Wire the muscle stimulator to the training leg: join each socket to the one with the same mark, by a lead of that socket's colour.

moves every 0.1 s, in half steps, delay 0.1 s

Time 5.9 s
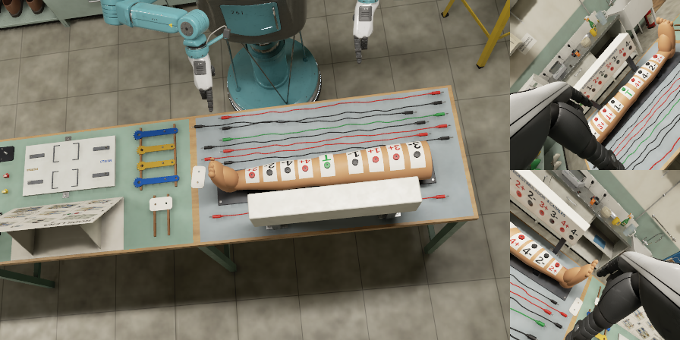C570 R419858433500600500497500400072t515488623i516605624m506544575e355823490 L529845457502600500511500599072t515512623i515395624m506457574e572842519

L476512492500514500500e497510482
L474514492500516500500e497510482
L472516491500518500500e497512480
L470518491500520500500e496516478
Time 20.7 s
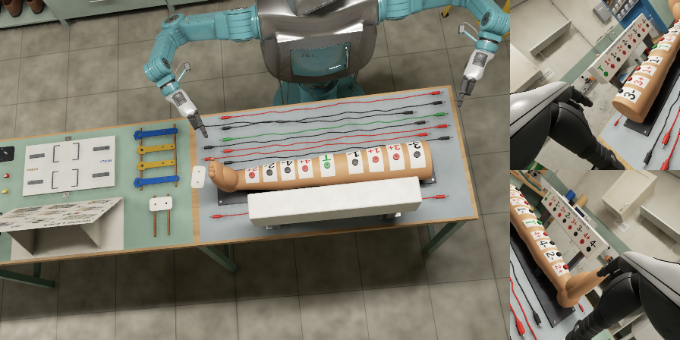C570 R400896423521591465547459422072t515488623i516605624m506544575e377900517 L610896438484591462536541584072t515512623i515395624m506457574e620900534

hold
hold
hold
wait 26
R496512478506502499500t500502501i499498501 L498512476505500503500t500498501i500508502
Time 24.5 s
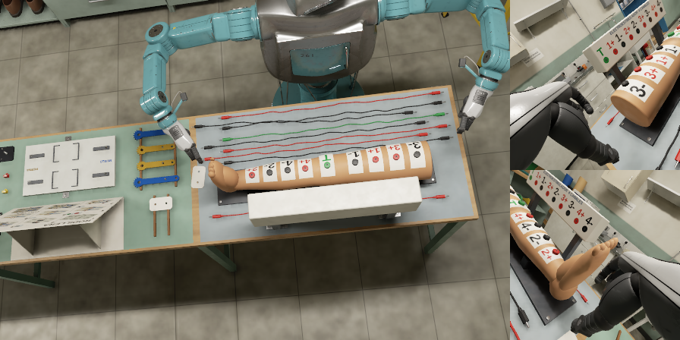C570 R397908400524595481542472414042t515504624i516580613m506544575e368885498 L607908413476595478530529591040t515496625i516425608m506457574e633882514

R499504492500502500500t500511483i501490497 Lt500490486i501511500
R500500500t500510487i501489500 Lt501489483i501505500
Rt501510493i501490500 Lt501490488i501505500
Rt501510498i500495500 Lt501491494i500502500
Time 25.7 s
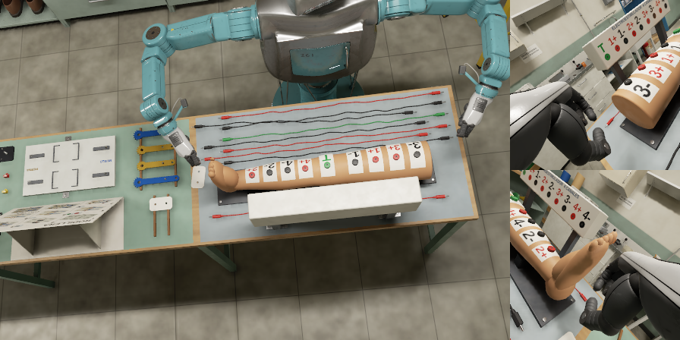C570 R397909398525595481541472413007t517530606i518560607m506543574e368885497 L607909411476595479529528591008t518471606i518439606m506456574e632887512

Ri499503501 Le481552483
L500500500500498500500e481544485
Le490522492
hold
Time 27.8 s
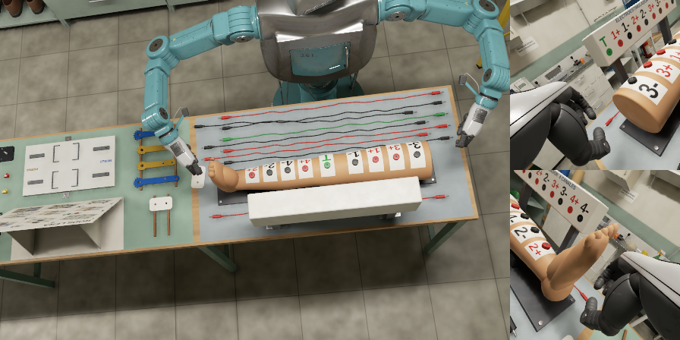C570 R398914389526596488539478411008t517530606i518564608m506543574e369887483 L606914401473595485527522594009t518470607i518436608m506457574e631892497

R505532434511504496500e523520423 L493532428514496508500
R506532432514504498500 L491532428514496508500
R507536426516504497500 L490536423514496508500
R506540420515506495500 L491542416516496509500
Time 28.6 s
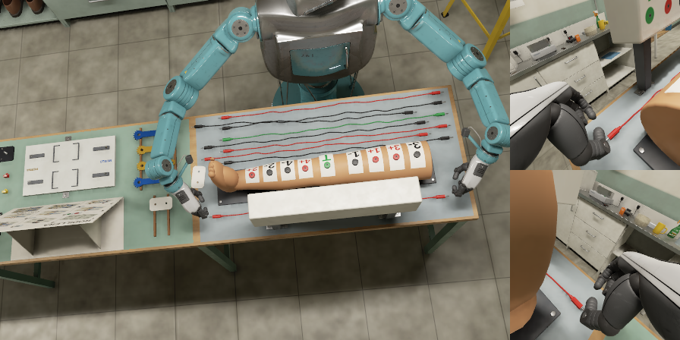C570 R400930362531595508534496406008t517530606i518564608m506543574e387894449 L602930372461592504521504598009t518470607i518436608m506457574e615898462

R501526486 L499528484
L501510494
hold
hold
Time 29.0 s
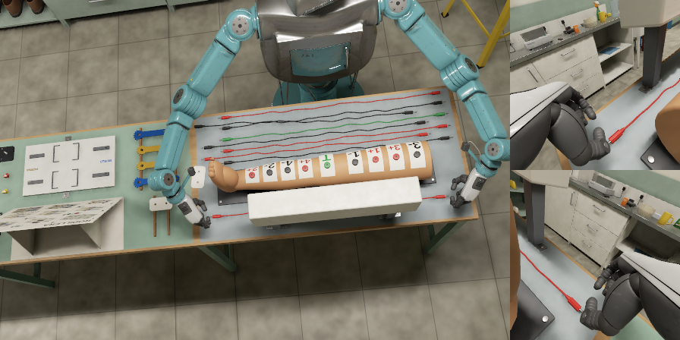C570 R401935357532594511532500405008t517530606i518564608m506543574e392893443 L602936367459591509520500598009t518470607i518436608m506457574e610896454

R498500498
hold
R506510501 L494510503
R517528503 L483528505
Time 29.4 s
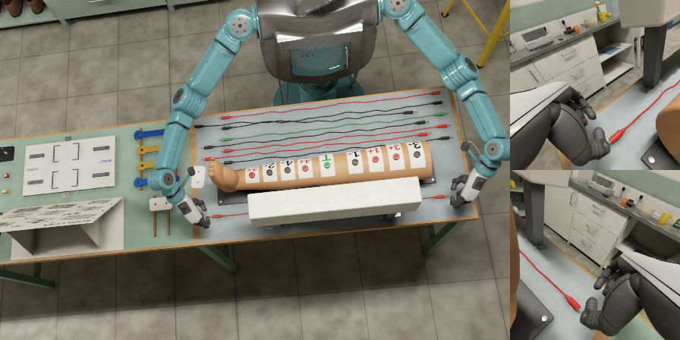C570 R401935357532594511532500405008t517530606i518564608m506543574e393893443 L602936367459591508520500598009t518470607i518436608m506457574e610897455

R523544504 L473544507500498502500
R523550504 L471548507
R519548503 L479546506
R509542503 L491542504
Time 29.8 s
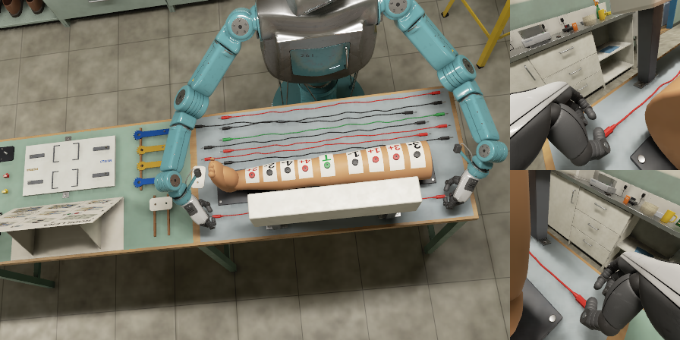C570 R405943358532594511532500405008t517530606i518564608m506543574e394898444 L597944368458590508519500598009t518470607i518436608m506457574e609902457

R502534502 L496534501
R500524500 L498524500
R500516500 L500514500
R500510500 L502510500
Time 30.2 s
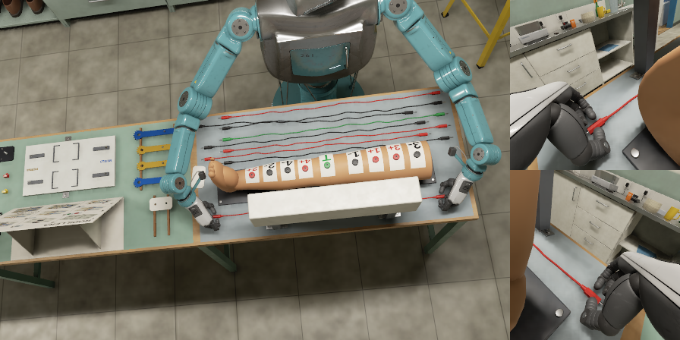C570 R406951358532594511532500405008t517530606i518564608m506543574e396900444 L595951369458590508519500598009t518470607i518436608m506457574e607904457

R500506500 L500506500
L500504500
hold
Rt500502501i500497500 Lt500497500i501503500
Rt500504500i500495500 Lt500495500i501505500
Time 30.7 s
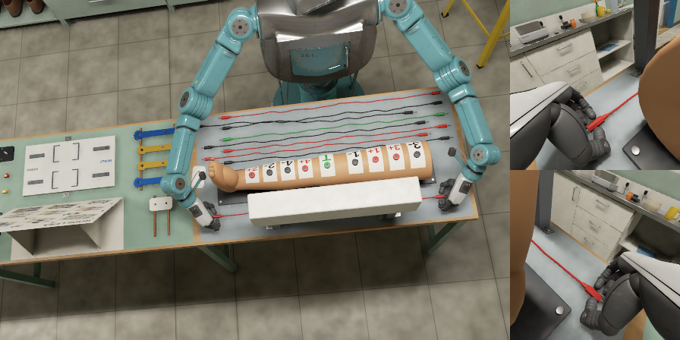C570 R406952358532594511532500405008t517530606i518563608m506543574e396900444 L596952369458590508519500598008t518470607i518437608m506457574e606904457

Li501505500
Rt500504500i501495500 Li500505500
Ri501495500 Lt499498500i500505500
Rt500498500i500499500 Lt499501499i500502499
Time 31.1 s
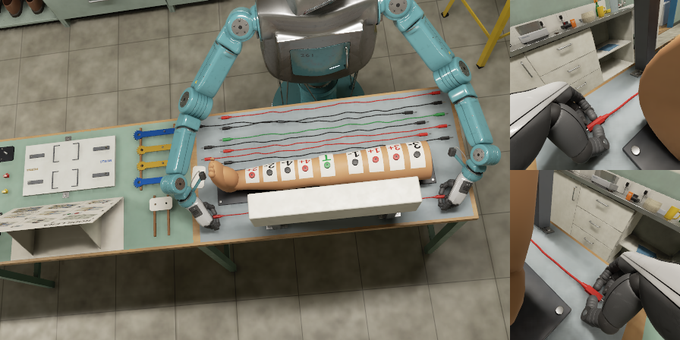C570 R406952358532594511532500405002t518534606i518559608m506543574e396900444 L596952369458590508519500598002t518466607i518441608m506457574e606904457

Rt500500499i500499499m500500499 Lt500499498i501503498m500500498
Rt500503498i500497497m500500497 Lt500497497i501504497m500500497
Lm500500497
Rt501505498i501495498m500500497 Lt500495498i500505498m500500497
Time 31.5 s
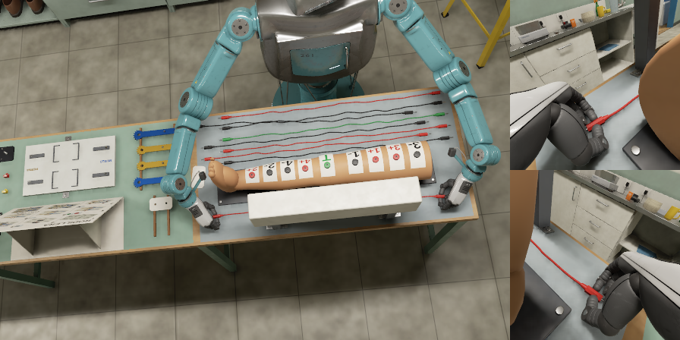C570 R406952358532594511532500405001t518534605i519557607m506544572e396900444 L596952369458590508519500598001t518465605i519443607m506457571e606905457

Rm500500497 Lt500498500i500503499m500500497
Rm500500497 Lm500500497
Rt500505499m500500497 Lm500500497
R500500500t500506498i501494498m500500497 L500500500t501496498i501505498m500500497
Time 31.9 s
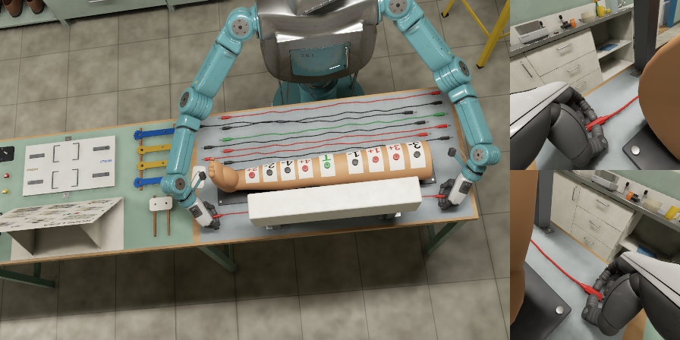C570 R406952358532594511532500405001t518535605i519557607m506544569e396900444 L595952369458590508519500598001t518465605i519443607m507457568e606905457

R502490500502500498500t500507497i501493497m500500497 L498490500t501493497i501507497m500500497
R500478502501500496500m500500497 L496476501500502500500t501494497m500500497
R498464502501500494500t501506498i501494498m500500497 L495464505500502502500t500497499i500504499
R497456505503500491500t501503499i501497499m500501498 L494456509501500504500i500503499m500499498
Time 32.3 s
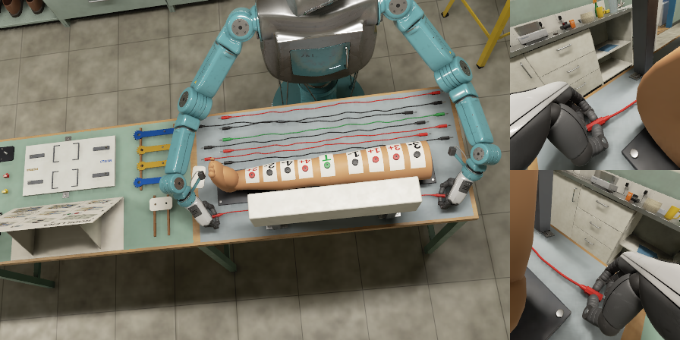C570 R406948359535593512532500405000t517535606i519556607m506544565e395899444 L595948369458590508520500598000t518465605i519444608m507456564e608904458

R494444509504500487500 L489446516501500506500t500498499
R492432512506500487500 L483432521501500506500i501503498
R492416512506500487500i500496498 L485414521501500508500t501497499
R495402509504500487500 L488402514501498508500t501496498i501504497
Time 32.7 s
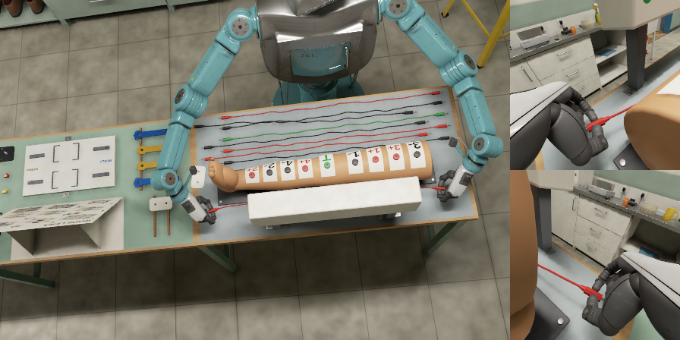C570 R405936361542590515532501405001t518535606i519557608m506545564e393897444 L592936372455589509520500598001t518465606i519443608m507456563e611903461

R499394506502502489500 L493410507501498508500t501495498i501505497
R501392504503502493500e481458497 L497426505i501506497
R503392504503502495500t501504498 L498434502501500506500i501505497e511472494
R502392502501502494500 L498436502501498506500t500498499i500503498
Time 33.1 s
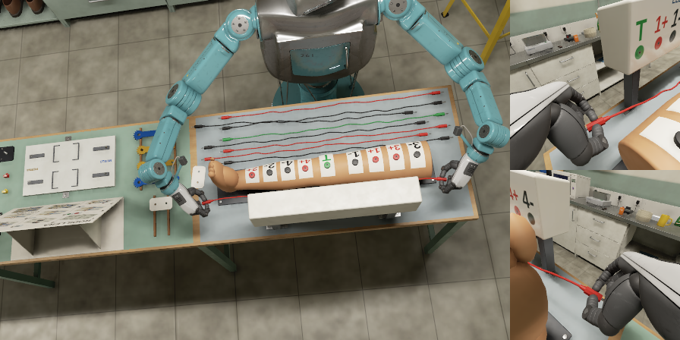C570 R405910362548586516531501405001t518535606i518557608m506545564e388887444 L590916374450586509518500598001t518465606i519444608m507456563e615897461

R502392502501502494500 L498438502503498506500
R501392504503502493500 L498436502
R502394510503502493500 L499424508501498506500
R502398522501502494500 L498412523501498508500
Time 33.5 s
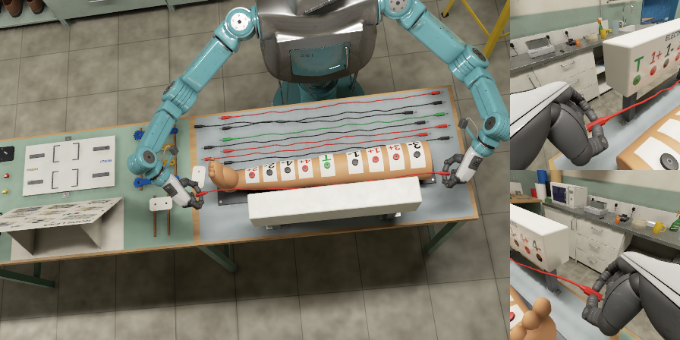C570 R406890363552584516529500404001t518535606i518557608m506545564e388879441 L590904375448585510517500599001t518465606i518443608m507456563e616893460

R498412547501502494500 L497416549501498508500
R496432572503502493500 L493432574501498508500
R496460590503502493500i501495497 L492460593501498506500t501497499i501504498
R495482596501502494500t501505498 L494482605501498506500t501496498i501505497
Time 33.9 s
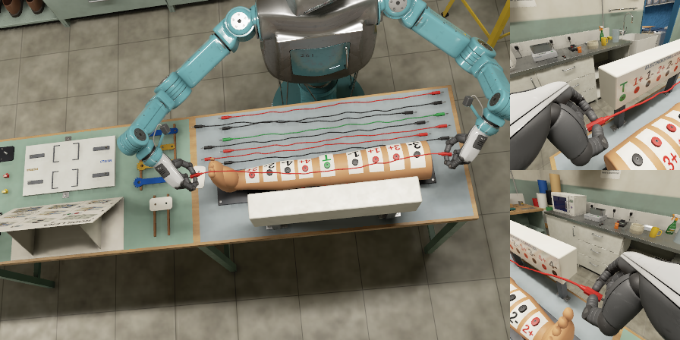C570 R405873374555582516527500404001t518535606i518557608m506545564e384875445 L589888386443582509515500599001t518465606i518443608m507456563e621889464

R492496593501502496500t501506498i501494497m500500499e447518591 L495496609501498506500t501495498i501506497
R493500589501500496500t501507497i501493496e450502596 L493500609501500506500t501494498
R497500586503500493500t501508497i501492496e460498592 L493502607501500506500t501493497i502507496e522508600
R499500584t501508496e476514573 L492502605503500506500e503534583
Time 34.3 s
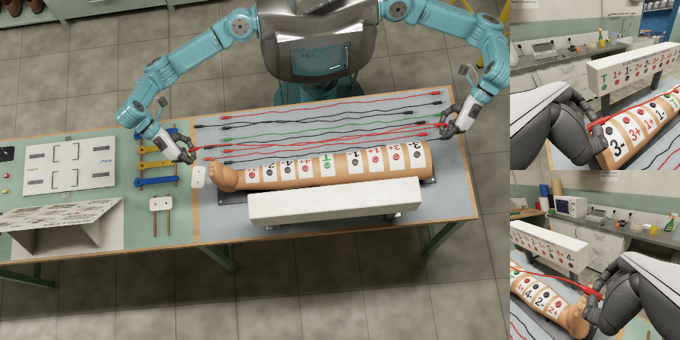C570 R404872396559579516526500403000t518535606i519556608m506545563e371878468 L587886412440579507513501599000t518465606i519444608m507456563e631890491

R496500582501500496500i502492496e490534557 L495502607503500506500t501492497i502508496e483556566
R495500584501500496500t502509496e501550542 L495502609i501509496
R493502589501500496500e510558531 L495504611501500504500
R492506591503500495500e510556535 L497506610503498504500
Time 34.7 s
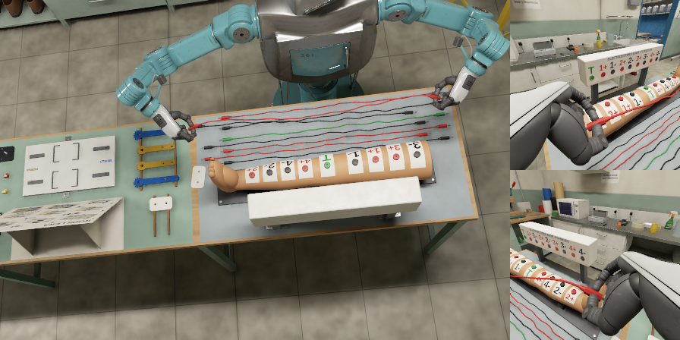C570 R403871412561578515525499403000t518535606i520556608m506545563e370884476 L586886432438578507512501599000t518465606i520444608m507456563e628899501

R492522593503502495500e509554553 L498520604503498506500e456560559
R492540593e515556571 L497540598e452548586
R495566574502500498500e520556580 L499566575503502504500e444536605
R497588549e526552587 L503588550e433538593
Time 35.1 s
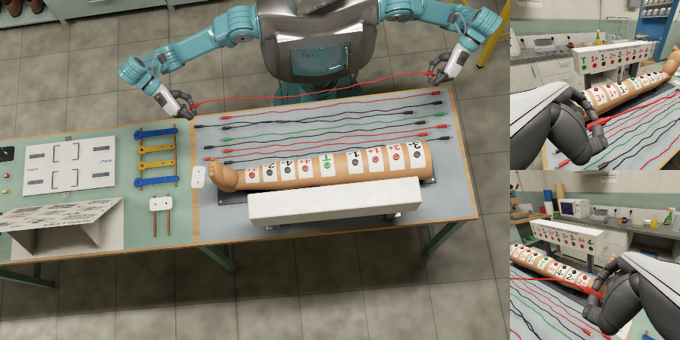C570 R402879432563576515523500403000t518536606i520556608m506545563e374900491 L585894455435576507511500599000t518465606i520444608m507456563e615914521

R498604525502498498500t501507497e526538589 L506590523t501493497i500507495m500499499
R497610509t501504499i500495497m500501500e526528577 L505580507i500508495
R498610502t501503499e532534555 L504572501t502492496
R498610500t501504498i500494497e537540538 L504570501
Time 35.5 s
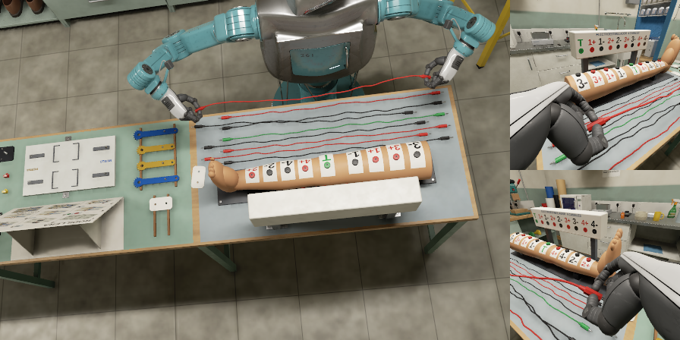C570 R402899436564575516524500403001t518535606i519556608m506545563e378906505 L585910458434575508512500599001t518465606i519444608m507455562e605920529

R500608498t501506497i500494496 L504568501
R500608500t501507497i501493496 L504568499
R500610500t502508496i502492495 L506574499
R500608500t502509496 L506582499
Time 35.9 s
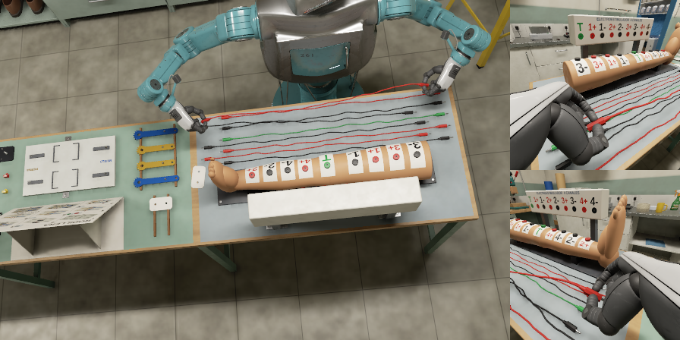C570 R402922436564575516524500403001t518535606i519556608m506545563e386914511 L586925458434575508512500599001t519465606i519444608m507455562e596924533

R498596500 L506584501
R496582501i501491495 L506578501
R496566501 L506566501
R496552499 L504552501
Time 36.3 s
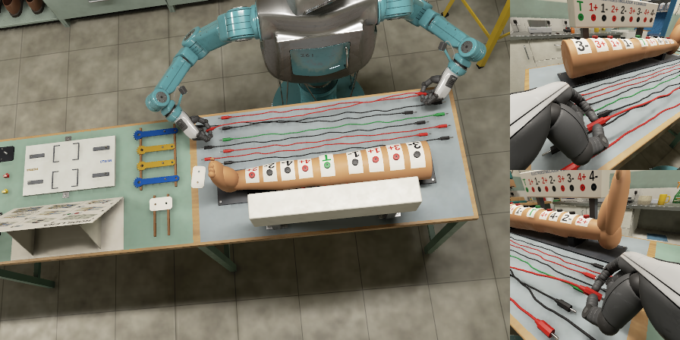C570 R401942436564575516524500403000t518535606i519556608m506545563e392919514 L587942458434575508512500599001t519465606i519444608m507455562e588927536

R496540499t501507497i501493496 L504538499t501493497i502507495
R496530499t501504498i501495497 L504530499500498498500t500494498i501506497
R498516500t500502499i500498499 L502518500t500498499i500502499
R498506500t500499500i500501500 Lt500501500i499500500
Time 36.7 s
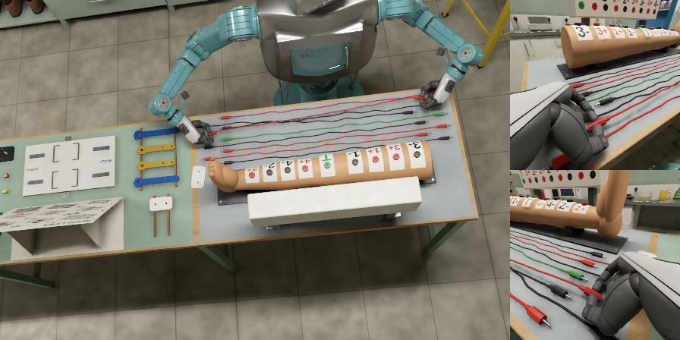C570 R401950436564575516524500403001t518535606i519556608m506545563e394921514 L588950458435575507511500599001t519465606i519444608m507455562e586928536

Rt500499500i500501500 Li500499500
Rt500498500i500502500 Lt500502500i500498500
Rt500497500i500502500 Lt500503499i500498499
Rt500495501i500505500m500500501 Lt500505500i499495499m500500501
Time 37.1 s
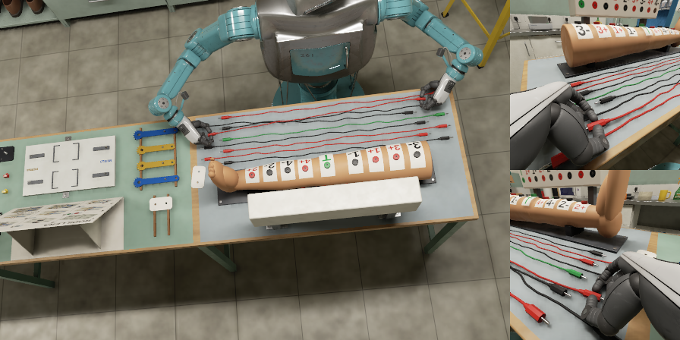C570 R400950436564576516524500403003t518533606i518558608m506545563e394921513 L588950458435576507511500599004t519467606i518442609m507455562e585928536

Rt500498500i500505499m500499505 Lt499503500i499495499m500501505
Ri499504499m500498507 Lt499501501m500501506
Rm500498507 Lm500500506
Rm500500506 Lm500500506
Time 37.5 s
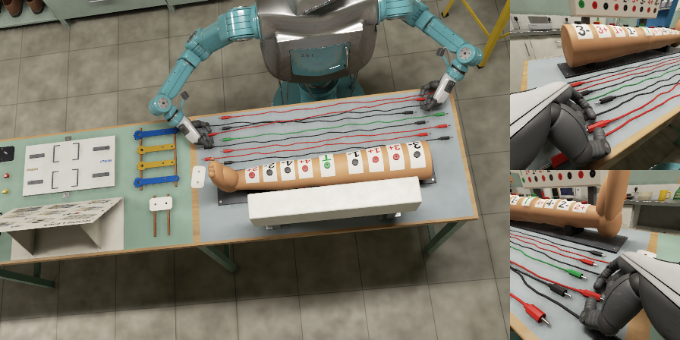C570 R400950436564576516524500403008t518530606i518564608m506543569e394921513 L588950458435576507511500599009t518470606i518437608m507456568e585928536

Rm500500505 Lm500501505
Rt499500500m500500502 Lm500500502
R502498500m500500502 Lm500500502
R502496500 L500498500
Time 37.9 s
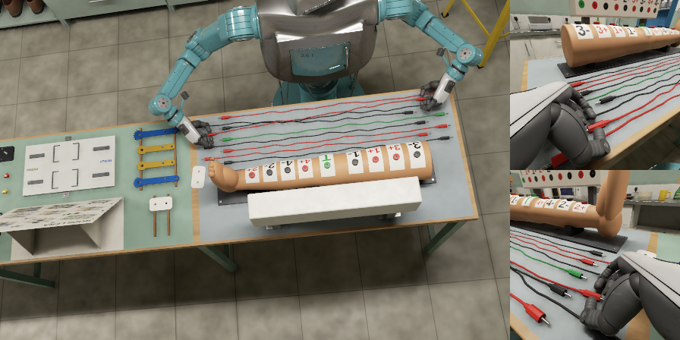C570 R400950436564576516524500403008t518531606i518564608m506543573e394921513 L588950458435576507511500599009t518470607i518436608m507456572e585928536

R500488500 L500486500e501502496
R500474500 L500472500m500501501e505502495
R500454500 L500454500
R500440500 L500440500
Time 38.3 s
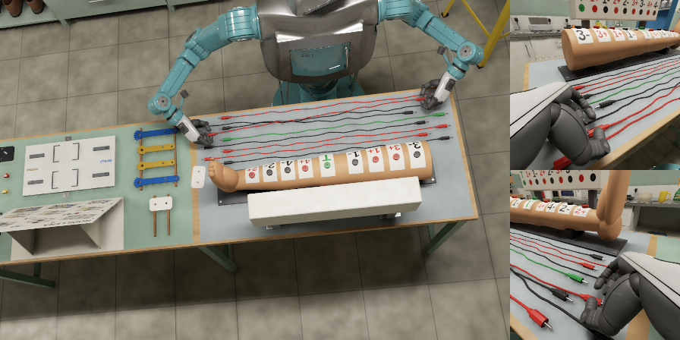C570 R401945436564576516524500403008t517531606i518564608m506543574e393920514 L588945458435576507511500599009t518470607i518436608m507457574e587928536

R500456500 L500456500
R500482500
hold
hold
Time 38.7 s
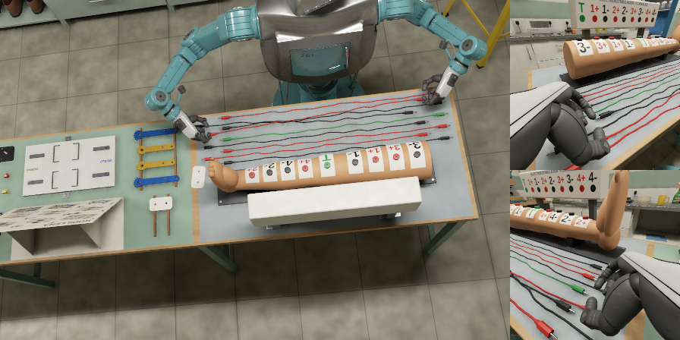C570 R401939436564576516524500403008t517531606i518564608m506543574e391919514 L588939458435576507511500599008t518470607i518436608m507457574e589927535

L500500500
R500494500e500494502 L500492500e505488505
R500482500e498480502 L500480500e512470512
R500468500e497466505 L500468502e517454517
R498456502e495458505 L500458502e519446517
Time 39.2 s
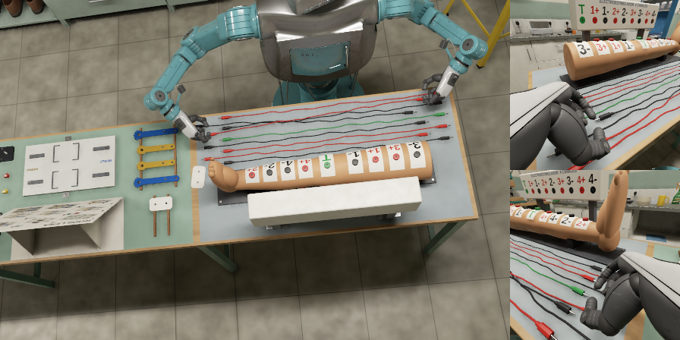C570 R401936435564576516524500403008t517531606i518564608m506543574e391915514 L588936458435576507511500599008t518470607i518436608m507457574e591921537

R500446502e493454505 L500446500498500500500e521444515
R500448500e492454503 L500448500e519446513
R500456500e494456503 L500456500e514450510
R500460500e496458503 L500458500e511454506
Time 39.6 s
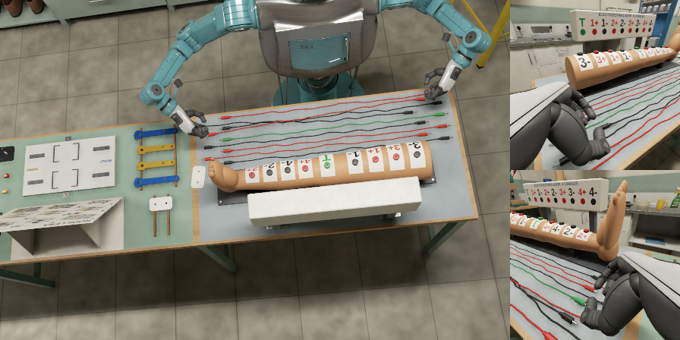C570 R401925436564576516524500403008t517531606i518564608m506543574e389905514 L588925458435576507511501599008t518470607i518436608m507457574e595910540

R500460500e498460502 L500458500e509454506
R500458500e498458502 L500460500e509454506
R500456500e496456503 L500458500e511452506
R500458500e496458503 L500458500e509454506
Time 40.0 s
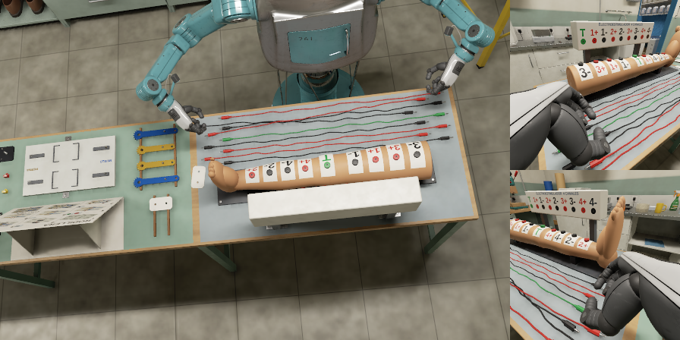C570 R401917436564576516524500403008t517531606i518564608m506543574e389898515 L588917458435576507511501599008t518470607i518436608m507457574e597903541

R500460500e498460502 L500460500e509454505
R500460498e498458502 L500460500e509454505
R500460498e496456503 L500458500e511452506
R500464500e498458502 L500464500502500500500e511452506
